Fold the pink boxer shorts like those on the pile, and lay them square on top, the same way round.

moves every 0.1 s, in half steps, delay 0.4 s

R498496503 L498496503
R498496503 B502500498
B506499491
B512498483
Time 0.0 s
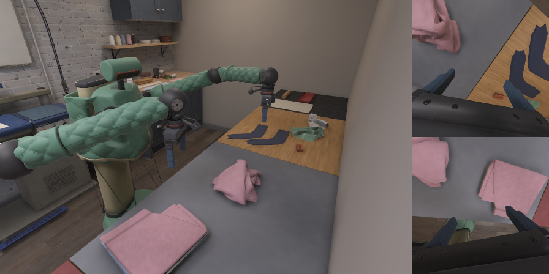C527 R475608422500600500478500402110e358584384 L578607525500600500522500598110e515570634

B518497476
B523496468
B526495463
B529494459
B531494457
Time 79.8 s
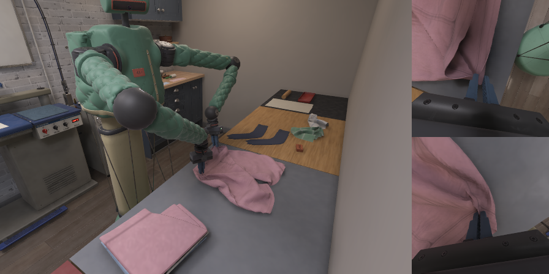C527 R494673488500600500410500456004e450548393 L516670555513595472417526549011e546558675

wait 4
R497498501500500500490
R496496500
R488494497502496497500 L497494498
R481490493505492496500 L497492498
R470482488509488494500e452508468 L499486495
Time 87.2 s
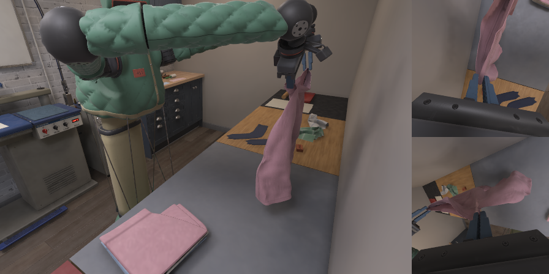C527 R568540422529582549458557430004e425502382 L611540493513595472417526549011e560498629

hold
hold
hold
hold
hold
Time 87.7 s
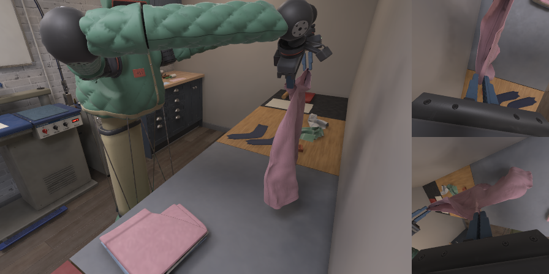C527 R568540422529582549458557430004e425502382 L611540493513595472417526549011e560498629

hold
hold
hold
hold
hold
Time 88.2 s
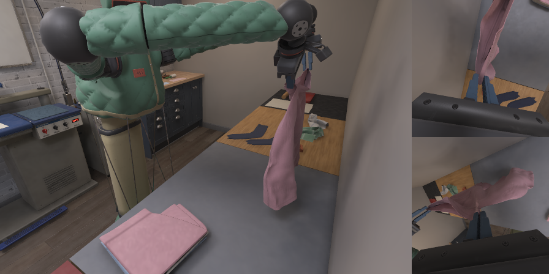C527 R568540422529582549458557430004e425502382 L611540493513595472417526549011e560498629

R495496497
R492496493
R491496492
R489496491e517506506
R490496489
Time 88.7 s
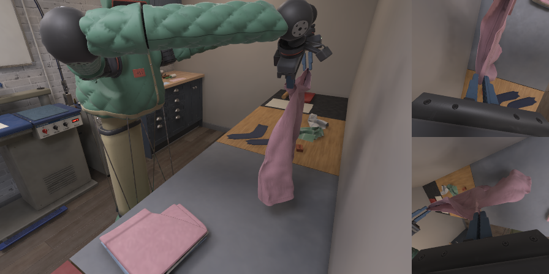C527 R568540422529582549458557430004e425502382 L611540493513595472417526549011e560498629

R492494490
R491496492
R492496490
R490496489
R490496489
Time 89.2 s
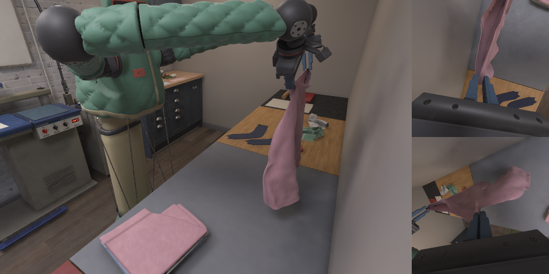C527 R567540420529582549458557430004e423502381 L611540493513595472417526549011e560498629

R490496489
R499496506 L496496502
R501496510
hold
hold
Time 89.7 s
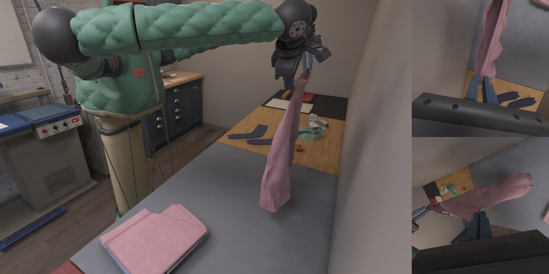C527 R565540417529582549458557430004e421502380 L611540493513595472417526549011e560498629

hold
hold
hold
hold
hold
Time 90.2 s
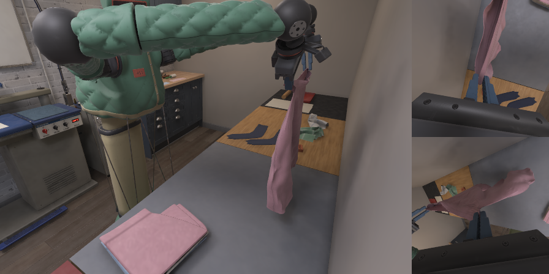C527 R566540418529582549458557430004e422502380 L610540493513595472417526549011e560498629

hold
hold
R497494501e524514510 Le506512475
Re524518510
Re524520510 L497494501e504518474
